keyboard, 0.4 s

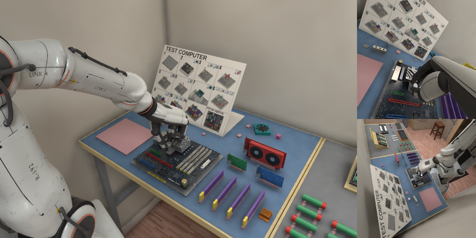R -59 591 732, -2 100 -1, 81 2 59, 9, tips 22 51 177, 34 80 178, 8 82 178, -14 61 80, -31 60 72. Base. Camera 667, -2 56 83, 100 4 0

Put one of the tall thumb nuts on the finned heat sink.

> f1 w1 e6 x9 index 0 -1 0
